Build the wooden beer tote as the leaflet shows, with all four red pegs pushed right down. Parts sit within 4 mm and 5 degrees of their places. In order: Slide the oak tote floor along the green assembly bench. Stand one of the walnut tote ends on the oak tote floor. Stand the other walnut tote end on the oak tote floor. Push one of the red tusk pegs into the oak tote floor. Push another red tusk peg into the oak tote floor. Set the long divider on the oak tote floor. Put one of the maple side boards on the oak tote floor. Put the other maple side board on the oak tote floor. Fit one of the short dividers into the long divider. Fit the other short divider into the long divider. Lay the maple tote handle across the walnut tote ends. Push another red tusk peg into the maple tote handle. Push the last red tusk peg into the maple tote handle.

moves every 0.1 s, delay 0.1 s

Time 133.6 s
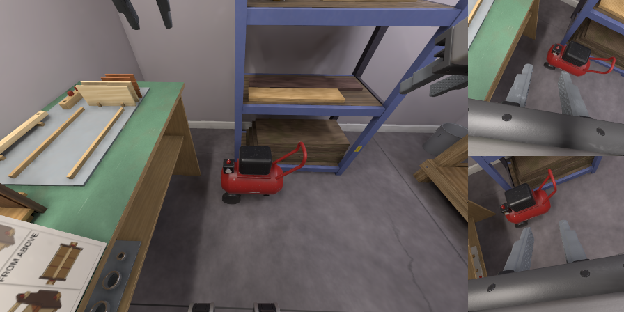C549 R578536319511579560598500482036e627520247 L469515330489579561598500517036e406490283 E500549

B527500490
L499499498 B515500494
B506500499
B508500508
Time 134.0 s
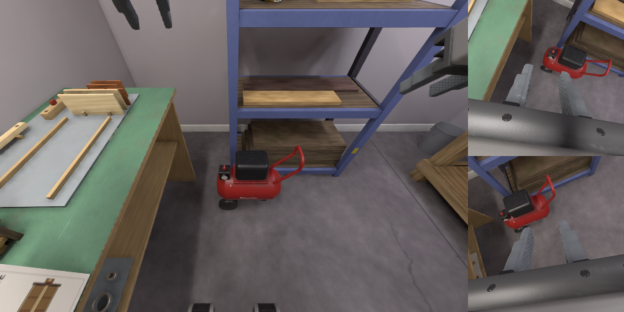C549 R578536319511579560598500482036e627520247 L469515330489579561598500517036e406490284 E500549

B519500521
R499501503 B532501534
L499502504 B544502546
L498501502 B553502555
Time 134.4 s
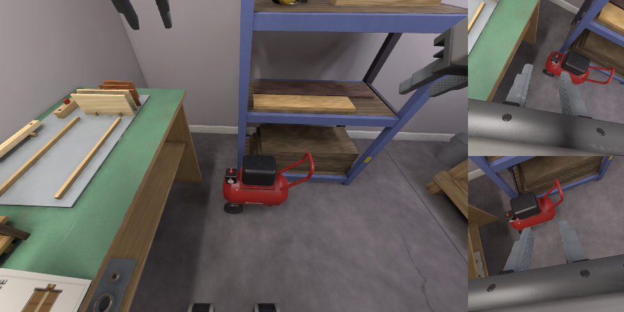C549 R578536319511579561598500482036e628520243 L469515330489579561598500517036e407490283 E500549

R499500502 B559503561
R499500502 L499501501 B562504565
B564504568
B563504567
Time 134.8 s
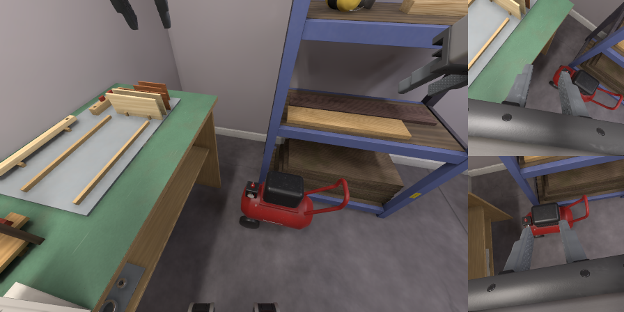C549 R578536319511579560598500482036e627519248 L469515330490579561598500517036e406490284 E500549

B559504563
B553503557
B545502549
B536501538
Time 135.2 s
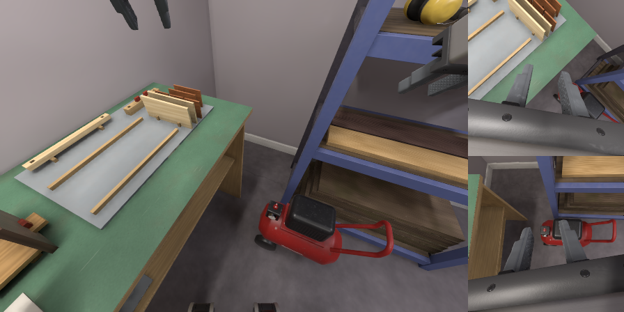C549 R578536319511579560598500482036e628519242 L469515330490579561598500517036e407490282 E500549

L501499498 B524501526
R501500497 B512500513
L501499498 B503500506
R501499497 L502499498 B499500506
